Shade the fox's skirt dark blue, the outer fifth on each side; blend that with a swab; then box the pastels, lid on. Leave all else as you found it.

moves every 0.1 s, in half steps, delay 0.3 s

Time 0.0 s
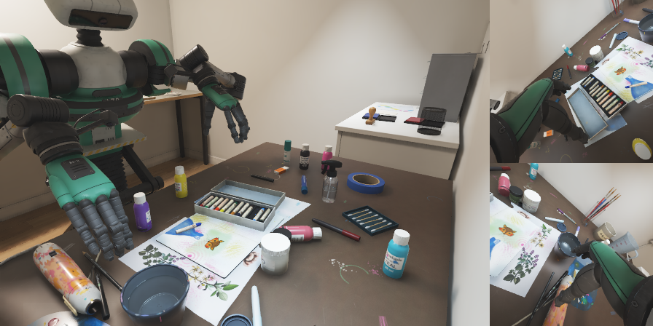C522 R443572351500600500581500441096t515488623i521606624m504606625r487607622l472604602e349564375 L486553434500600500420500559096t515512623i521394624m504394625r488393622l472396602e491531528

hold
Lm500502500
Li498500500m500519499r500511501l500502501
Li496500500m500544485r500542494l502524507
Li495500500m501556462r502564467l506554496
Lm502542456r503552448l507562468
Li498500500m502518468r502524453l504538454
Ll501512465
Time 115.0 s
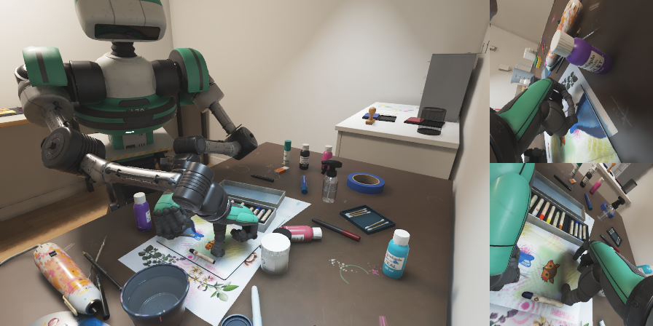C522 R495601377501600499565500576037t515511613i515583615m506543574r490541566l478539560e409552394 L465601384530593478558500581000t518460606i520448608m507455563r490457557l478458551e499576487

L522502498
L522502498
L521502495
L513502494
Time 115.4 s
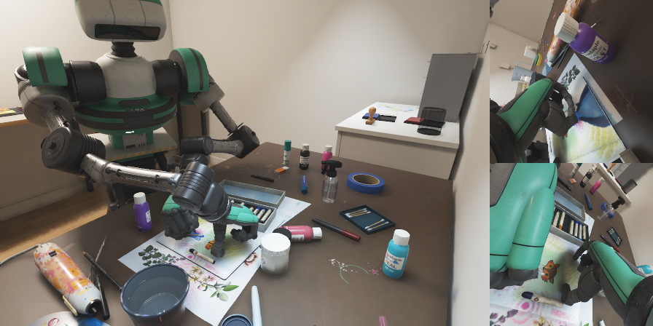C522 R495601377501600499565500576037t515511613i515583615m506543574r490541566l478539560e409552394 L469601384530593478558500581000t518460606i520448608m507455563r490457557l478458551e501575488

Ri500501500
L496502499
L489502500
L482502502
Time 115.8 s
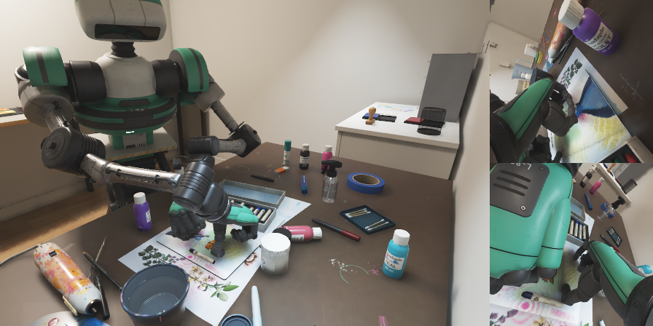C522 R495601377501600499565500576037t515511613i515583615m506543574r490541566l478539560e409552394 L473601383530593479558500581000t518460606i520448608m507455563r490457557l478458551e502574489

L482502504
L482502504
L482502504
L483502505
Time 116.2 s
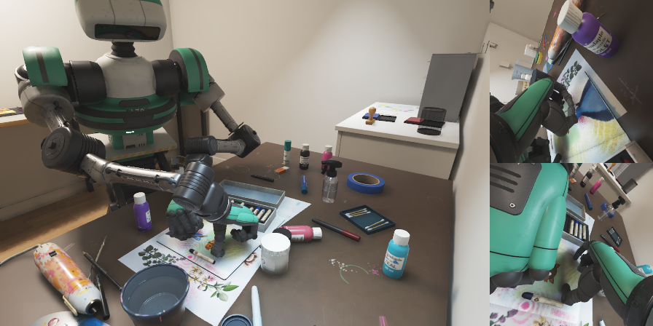C522 R495601377500600499565500576037t515511613i515583614m506543574r490541566l478539560e409552394 L471601383530593478558500581000t518460606i520448608m507455563r490457557l478458551e502575488

Rt500501500 L484502503
L483502505
Ri499500500 L483502505
L485502505
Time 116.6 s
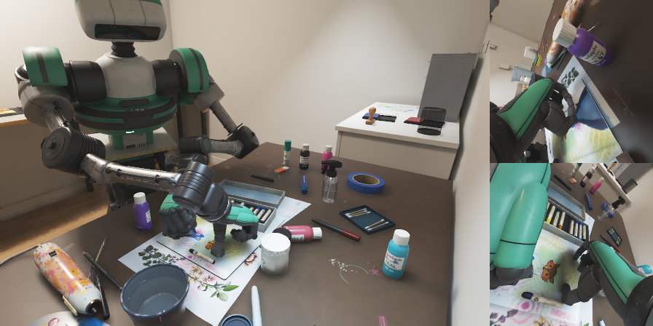C522 R495601377500600499565500576037t515511613i515583614m506543574r490541566l478539560e409552394 L467601385530593478558500581000t518460606i520448608m507455563r490457557l478458551e500576488

L485500507
R500516500 L485500507
Ri500500501 L485502505
L495502502
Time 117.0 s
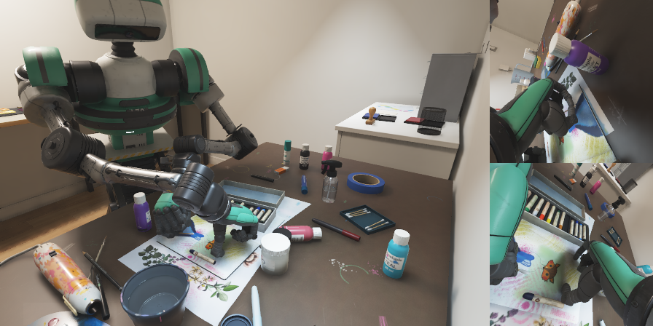C522 R495601377500600499565500576037t515511613i515583614m506543574r490541566l478539560e409552394 L463601386530593478558500581000t518460606i520448608m507455563r490457557l478458551e499576488

L508502496
L517502494
L520502492
Rt500502501 L520502492
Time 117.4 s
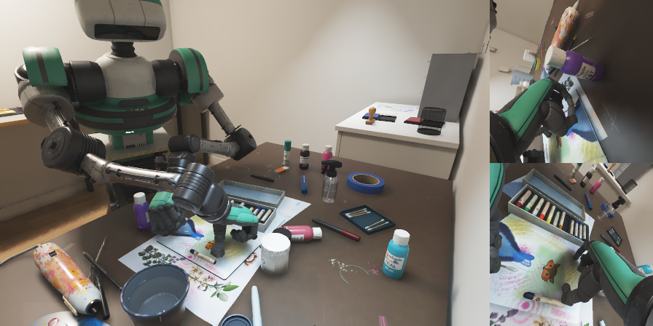C522 R495601377501600499565500576037t515511613i515583614m506543574r490541566l478539560e409551394 L460601387530593478558500581000t518460606i520448608m507455563r490457557l478458551e498577488

Ri500500501 L520502492
L520502492
Ri501500501 L520502492t503489493i501509494r499500499
L520502492
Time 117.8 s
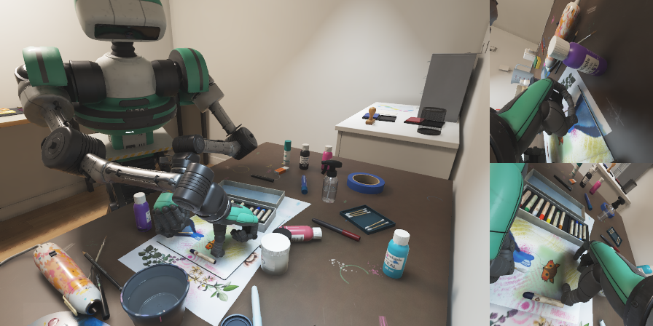C522 R495601377501600499565500576037t515511613i515583614m506543574r490541566l478539560e409551394 L464601386530593478558500581000t518460606i520448608m507455563r490457557l478458551e499576488

L519502494
L521502495
L521502495
L521502495
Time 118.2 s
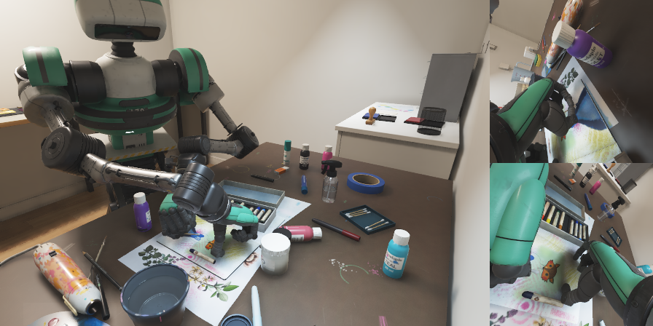C522 R496601377501600500565500576037t515511613i515583614m506543574r490541566l478539560e409551394 L468601385530593479558500581000t518460606i520448608m507455563r490457556l478458551e500575488

Ri500500501 L519502494
Rt499503500 L515502495
hold
L496502499
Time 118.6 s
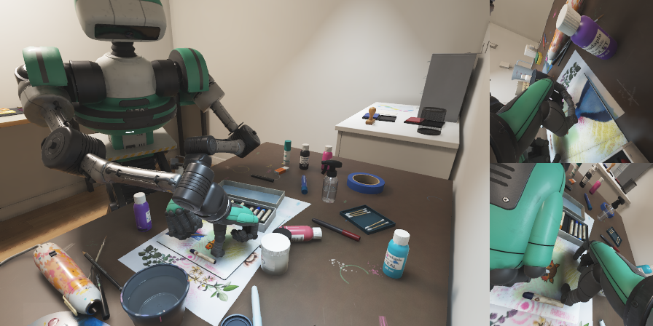C522 R496601377501600500565500576037t515511613i515583614m506543574r490541566l478539560e409551394 L472601384530593479558500581000t518460606i520448608m507455563r489457556l478458551e502575489

R497514501 L487502500
Ri500501501 L481502499
R498516499 L478502501
L478502501
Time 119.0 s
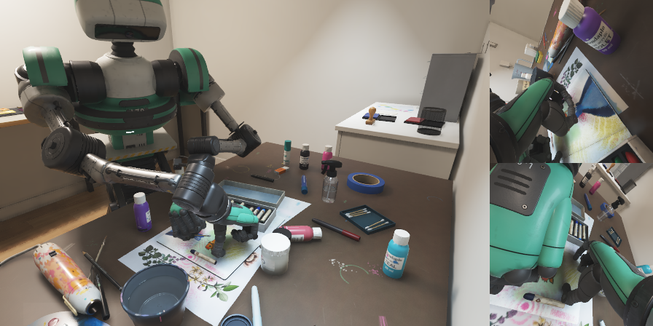C522 R496601377501600500565499576036t515512612i515582614m506543574r490541566l478539560e409552394 L473601383530593478558500581000t518460606i520448608m507455563r489457556l478458551e502574489

L480502501
Rt500501501i500502501 L481502499
L481502499
L481502499
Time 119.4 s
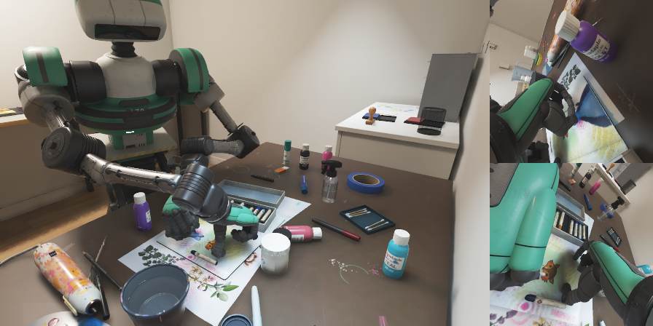C522 R496601377501600500565499576036t514512612i515582614m506543574r490541566l478539560e409552394 L469601383530593478558500581000t518460606i520448608m507455563r489457556l478458551e501575488

L480502501
L480502501
L482502502
L483500505
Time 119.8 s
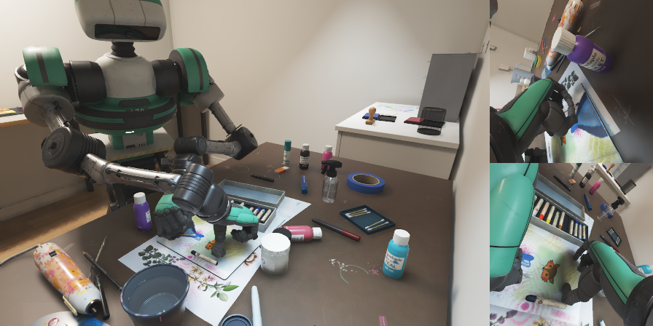C522 R496601377501600500565499576036t514512612i515582614m506543574r490541566l478539560e409552394 L464601384530593478558500581000t518460606i520448608m507455563r489457556l478458551e499576487

Ri500502501 L485502505
Rt500500501 L493502508
L503500510
L511502506
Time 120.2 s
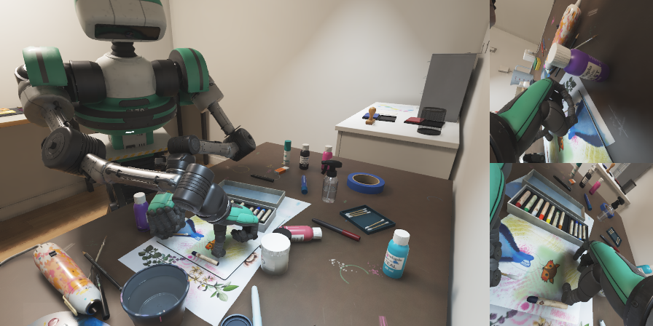C522 R496601377501600500565499576036t514512612i515582614m506543574r490541566l478539560e409551394 L460601385530593479558500581000t518460606i520448608m507455563r489457556l478458551e497577486

L516502497
Rt499500501i500503502 L517502494
L518502492
L520502492
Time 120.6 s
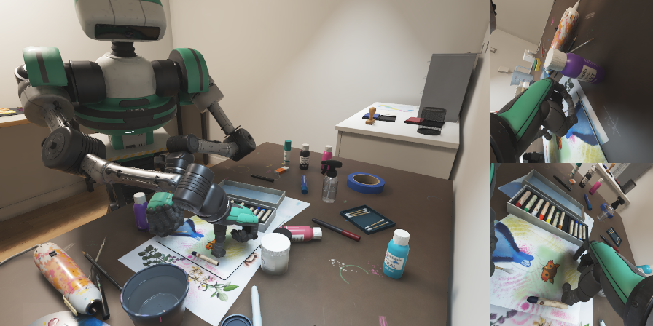C522 R496601377501600500565499576036t514512612i515582614m506543574r490541566l478539560e409551394 L460601386530593478558500581000t518460606i520448608m507455563r489457556l478458551e498577487

Rt499499500i500503501 L522502493
L517502495
hold
hold
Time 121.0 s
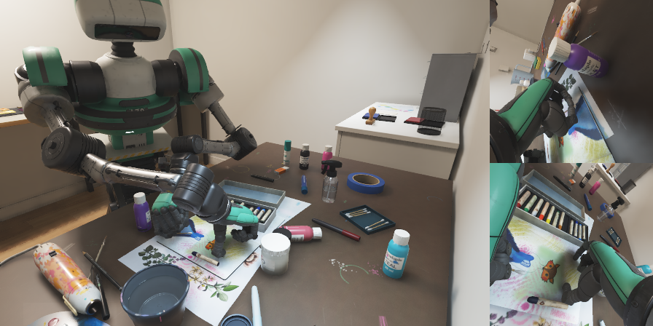C522 R496601377501600500565499576035t514512613i515582615m506543574r490541566l478539560e409551394 L463601385530593478558500581000t518460606i520448608m507455563r489457556l478458551e499577487

hold
Ri500504502 L507500498
L516500497499500497500
L517500495
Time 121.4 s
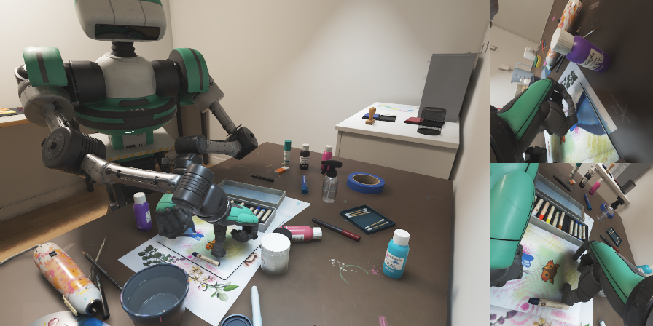C522 R496601377501600500565499576036t514512612i515582614m506543574r490541566l478539560e409552394 L465601385530593478558500581000t518460606i520448608m507455563r489457556l478458551e499576488

Ri500504501 L508500496500500500500
hold
Ri500505501
hold
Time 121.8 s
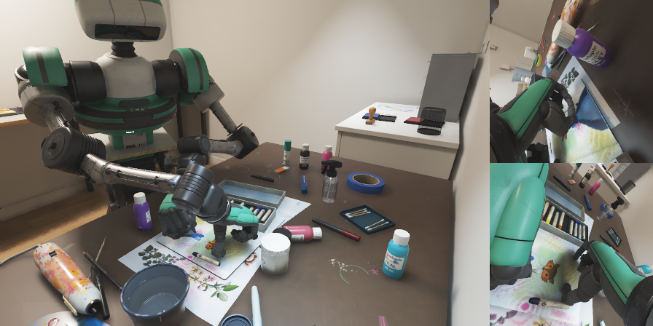C522 R496601377501600500565499576036t514512612i515582614m506543574r490541566l478539560e409552394 L468601384531592478558500581000t518460606i520448608m507455563r489457556l478458551e500576488

L500500500
L500494500
Rt500498501 L502488501499502502500
L501482503499510502500
L502482505498518499500
Rt499498501 L504488508498526499500
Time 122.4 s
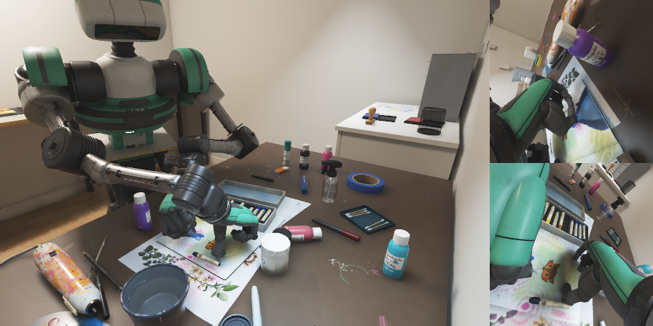C522 R496601377501600500565499576036t514512612i515583614m506543574r490541566l478539560e409552394 L467601384531593478558500581000t518460606i520448608m507455563r489457556l478458551e500575488

L505496510498534499500
L505498510498538499500
L505498510498538499500
Ri499505502 L505498510498536499500
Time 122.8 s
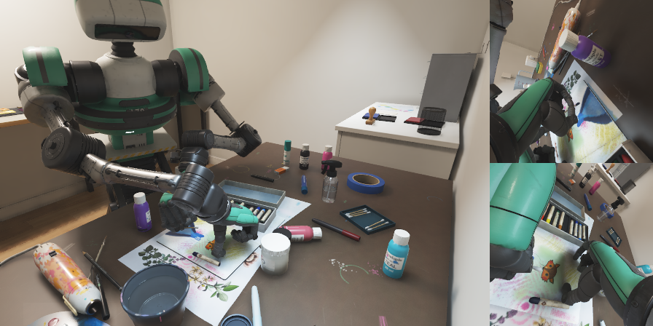C522 R496601377501600500565499576036t514512612i515583614m506543574r490541566l478539560e409552394 L467597385528592473568501574000t518460606i520448608m507455563r489457556l478458551e503573489

L505498510496536499500
L505500510496538499500
L505500510498538499500
L505498510499536497500
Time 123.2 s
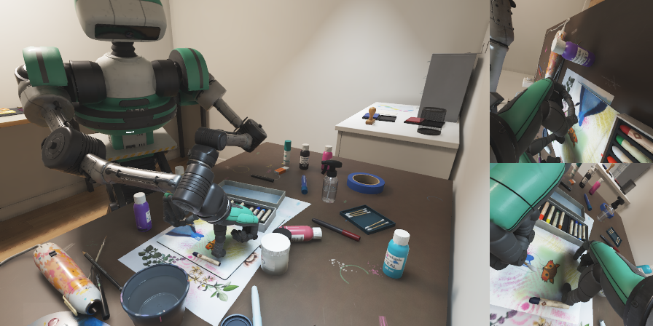C522 R496601377501600500565499576036t514512612i515583614m506543574r490541566l478539560e409552394 L468596387520591465585501552000t518460606i520448608m507455563r489457556l478458551e508570491

Rt500497501 L505500510499534497500
L504508508498528499500
L503516503500520500500
Ri500505501 L502520501500510500500
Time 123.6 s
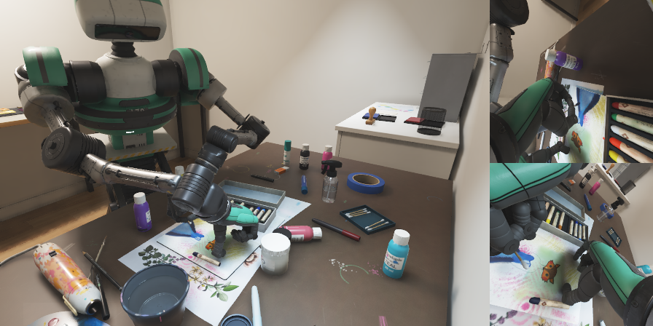C522 R496601377501600500565499576036t514512612i515583614m506543574r490541566l478539560e409552394 L468596390511590458596501527000t518460606i520448608m507455563r489457556l478458551e510567492

L500518500500504500500
hold
hold
hold
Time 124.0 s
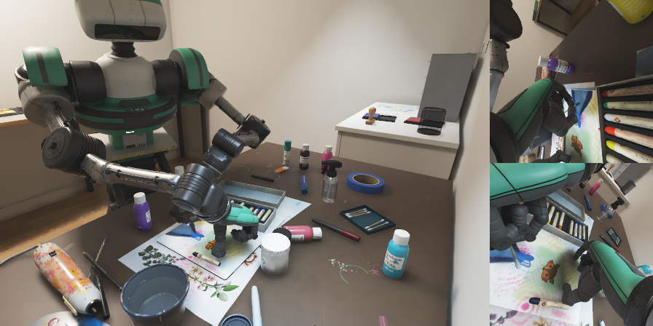C522 R496601377501600500565499576036t514512612i515583614m506543574r490541566l478539560e409552394 L468598391505590456599500512000t518460606i520448608m507455563r489457556l478458551e510567491

Rt500498500
L503502499
L503502497
Rt500499501
hold
Rt501499501
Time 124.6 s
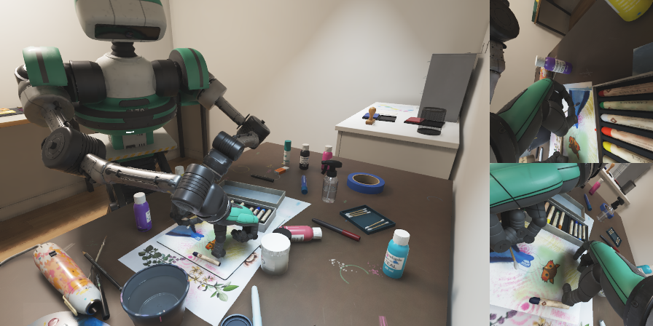C522 R496601377501600500565499576037t514511612i515583614m506543574r490541566l478539560e409552394 L468600391505590456599500511000t518460606i520448608m507455563r489457556l478458551e510567491

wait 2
L500504500
L500508500
Ri500504502 L501510498
L503508499
Rt501499500 L503508499
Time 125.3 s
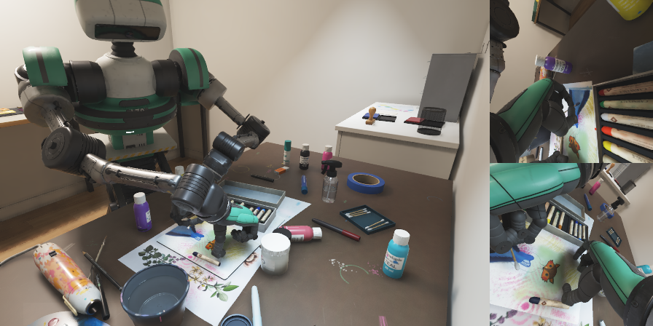C522 R496601377501600500565499576037t514511612i515583614m506543574r490541566l478539560e409551394 L468600391505590456599500511000t518460606i520448608m507455563r489457556l478458551e510567491

L501500498
L500500500
hold
Rt501500501i500503502
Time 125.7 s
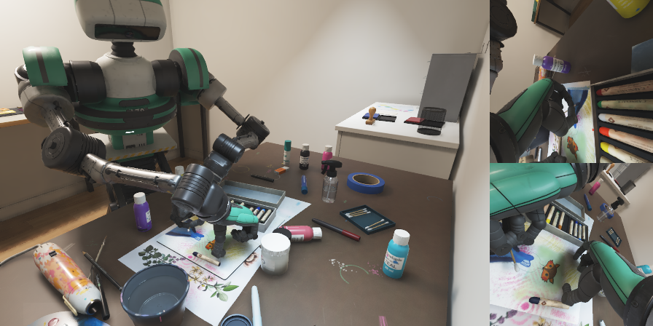C522 R496601377501600500565499576037t514511612i515583614m506543574r490541566l478539560e409551394 L468601391505590456599500511000t518460606i520448608m507455563r489457556l478458551e510567491

hold
hold
Rt501500500i500503501 L504500500
L509502499
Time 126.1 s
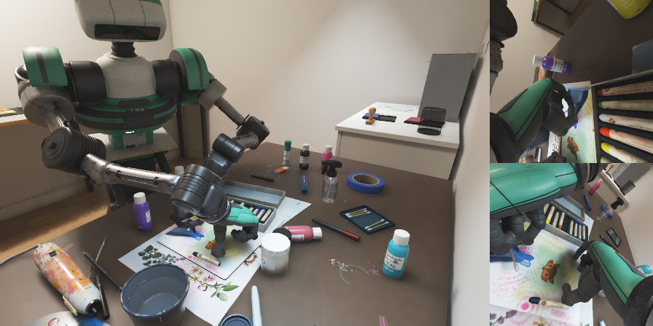C522 R496601377502600501565498576037t514511612i515583614m506543574r490541566l478539560e409552394 L468601391505590456599500511000t518460606i520448608m507455563r489457556l478458551e510567491

L509502503
L502502511502500501500
Ri499503501 L494502517
L491502518
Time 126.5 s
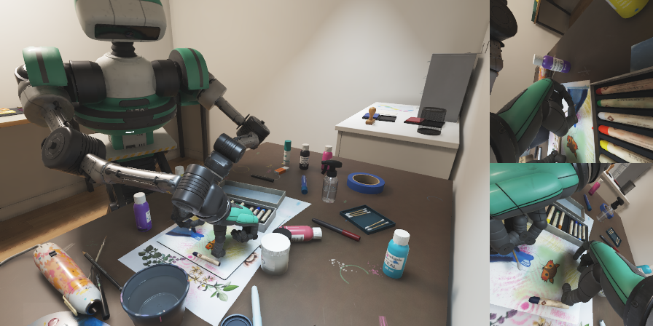C522 R496601377501600501565499576037t515512612i515583614m506543574r490541566l478539560e409551394 L469601391505590456599500511000t518460606i520448608m507455563r489457556l478458551e510567491

L492502516
L491502514
L489502513
Ri500502501 L489502513
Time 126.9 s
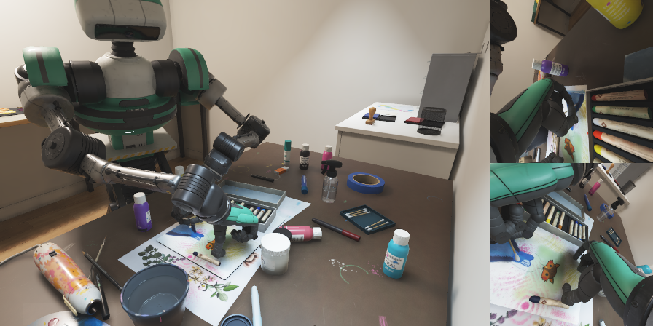C522 R496601377501600501565499576037t514512612i515584614m506543574r490541566l478539560e409551394 L468601394505590457599500511000t519460606i520448608m507455563r489457556l478458551e511567494

L493502512
L502502511
Rt502500500 L511502506
L515502495
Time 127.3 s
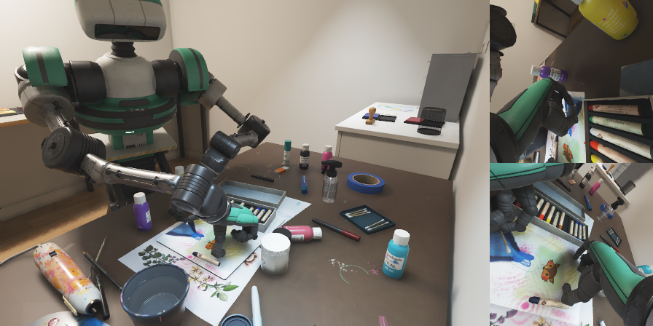C522 R496601377501600500565499576037t514512612i515584614m506543574r490541566l478539560e409551394 L466601397505590457599500511000t519460606i520448608m507455563r489457556l478458551e511568496

L514502486
Ri500501502 L511500483
Rt501500501 L509500482
L510500480
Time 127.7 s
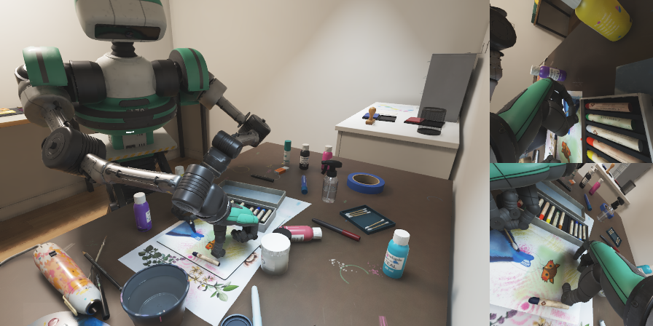C522 R496601377501600500565499576036t515512612i515583614m506543574r490541566l478539560e409551394 L467601398505590457599500511000t519460606i520449608m507455563r489457556l478458551e511567498

L510502480
Rt500501500 L508502477
L506502477
L506502477
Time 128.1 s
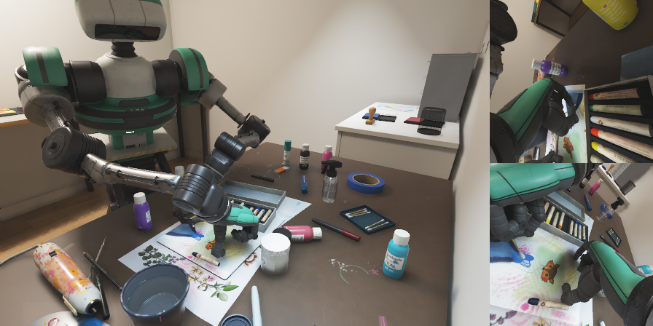C522 R496601377501600501565499576036t515512612i515583614m506543574r490541566l478539560e409551394 L469601394505590457599500511000t519460606i520449608m507455563r489457556l478458551e511567495

L506502479
L508502479
Rt499500500 L508502479
L510502480
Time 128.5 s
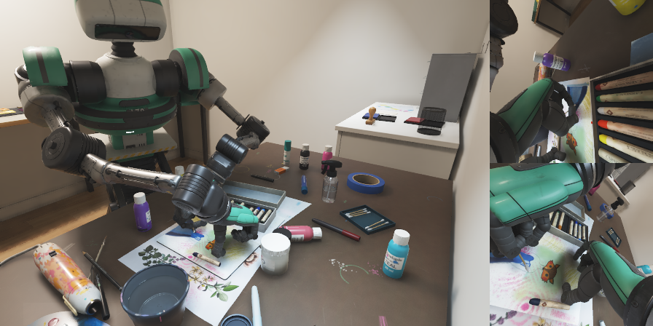C522 R496601377501600501565499576036t515512612i515583614m506543574r490541566l478539560e409552394 L470601389505590457599500511000t519460606i520449608m507455563r489457556l478458551e510567491

Ri500502501 L510502485
Rt499499501
L498500499
L493500508
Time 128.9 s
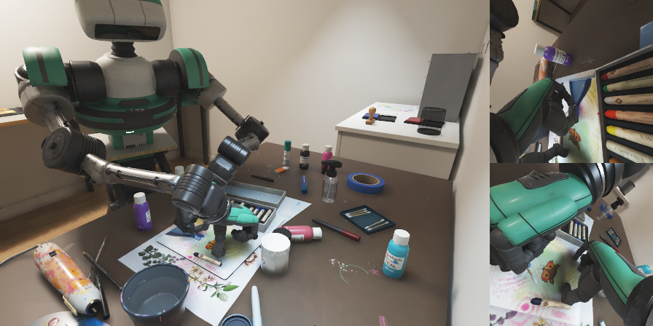C522 R496601377502600501565498576035t515512612i515583614m506543574r490541566l478539560e409552394 L472601386505590457599500511000t519460606i520449608m507455563r489457556l478458551e509567487

L491502514
L492502516
Ri500503502 L493502519
L493502519
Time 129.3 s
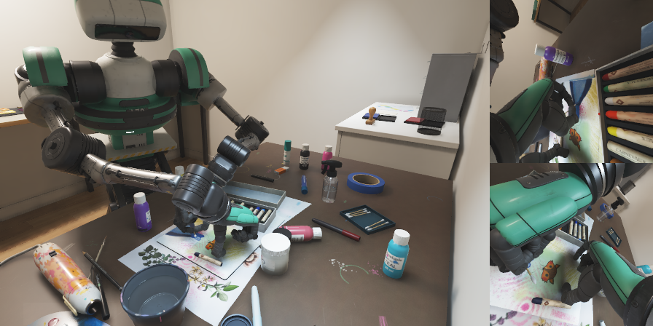C522 R496601377501600501565499576035t515512612i515583614m506543574r490541566l478539560e409552394 L471601386505590457599500511000t519460606i520449608m507455563r489457556l478458551e509567487

L492502516
Rt499498500 L493502514
Ri501503501 L492502516
L490502515
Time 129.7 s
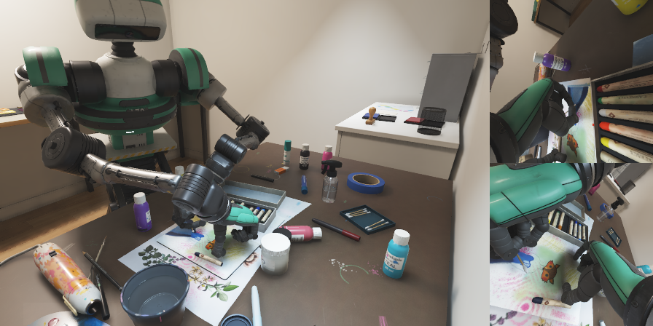C522 R496601377501600500565499576035t515512612i515583614m506543574r490541566l478539560e409552394 L469601390505590457599500511000t519460606i520449608m507455563r489457556l478458551e510567490

L489502513t500489493
L489502513
L489502513
L490502511
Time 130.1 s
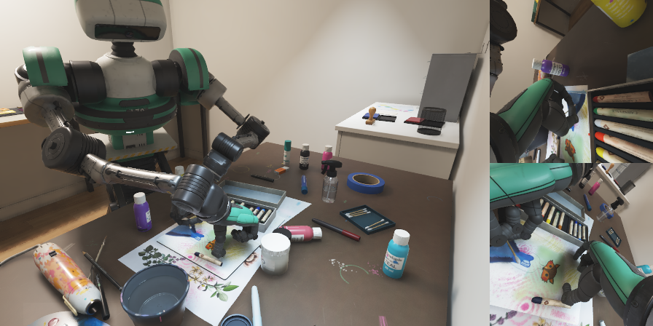C522 R496601377501600501565499576036t515512612i515583614m506543574r490541566l478539560e409552394 L467601394505590457599500511000t519460606i520449608m507455563r489457556l478458551e510568493

hold
L505502498
Ri500503502 L514500490
L518500485
